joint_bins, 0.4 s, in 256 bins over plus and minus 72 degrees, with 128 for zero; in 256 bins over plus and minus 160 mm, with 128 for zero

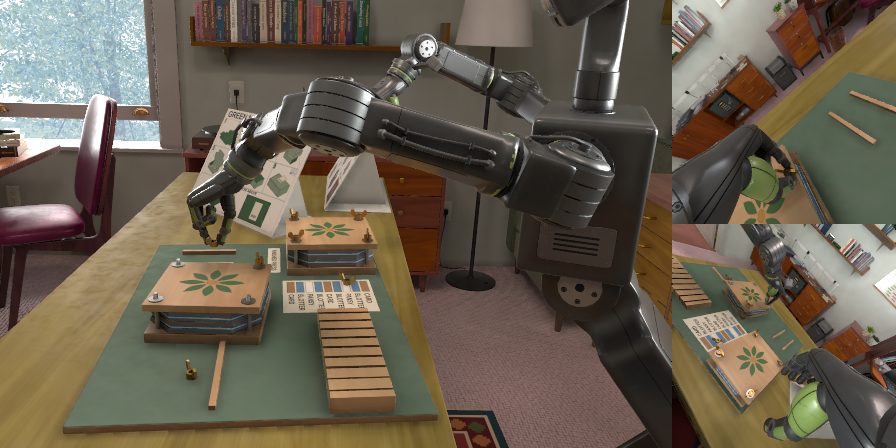R joints 106 64 -80 105 105 -74 -2, 463 -238 270, 0 0 -100, 69 72 0, 65, tips 15 7 124, 21 87 125, 4 87 125, -13 87 121, -27 90 109. L joints 108 24 -118 76 75 -62 78, 643 161 128, -1 0 -100, -95 -31 1, 3, tips 15 -33 124, 16 -57 126, 7 -44 64, -10 -41 57, -22 -41 51. Torso joints 395. Base. Camera 23 1074 508, 36 -88 -31, -92 -38 2

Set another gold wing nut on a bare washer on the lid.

128 128 128 128 128 128 128 174 128 128 128 128 128 128 128 128 128 128 128 128 128 128 128 120 127 133 100 135 135 101 1 128 128 128 128 128 128 128 128 128 128 127 127 128 128 128 128 128 128 128
